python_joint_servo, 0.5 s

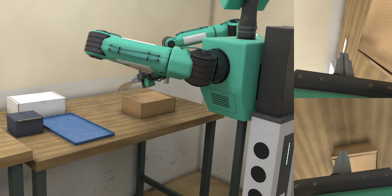R joints 108 31 -113 95 104 -75 -31, 616 -142 144, 1 1 -100, -100 0 -1, 0. L joints 101 34 -114 129 -160 85 19, 597 108 179, 91 0 -42, -42 1 -91, 0. Torso joints 580. Base. Camera -781 1307 571, 71 -66 -25, -67 -74 5
right.servo_j([1.880, 0.546, -1.965, 1.658, 1.814, -1.312, -0.536])
right.gripper.move(0.000)
left.servo_j([1.755, 0.590, -1.992, 2.249, -2.792, 1.488, 0.334])
left.gripper.move(0.000)
torso.move(0.580)
base.move(0.000, 0.000, 0.000)

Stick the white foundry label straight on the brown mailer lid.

right.servo_j([1.879, 0.544, -1.966, 1.659, 1.812, -1.310, -0.533])
left.servo_j([1.719, 0.302, -1.940, 2.187, -2.705, 1.678, 0.436])
torso.move(0.582)
